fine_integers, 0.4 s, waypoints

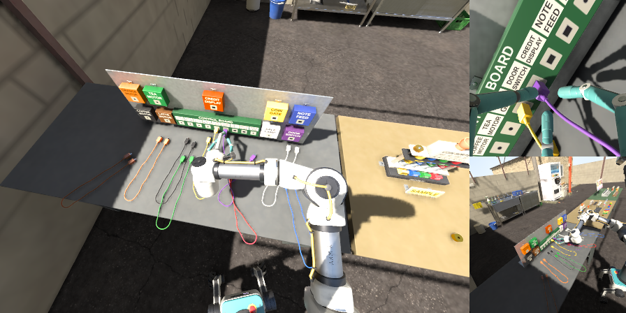R 858 -44 72, 87 -32 -38, -35 13 -93, 30, tips 0 -21 200, 19 11 199, -18 10 199. Base. Camera 401 -15 751, 45 -8 -89, -18 -98 0
85815,-4374,7208,-12479,17886,-11983,2953,0,-2120,19974,1908,1089,19932,-1777,985,19926,0,0,0

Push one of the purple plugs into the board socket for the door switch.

85830,-4351,7141,-12116,17550,-12415,2219,0,-1520,19974,1507,889,19932,-1431,846,19926,1,-24,0
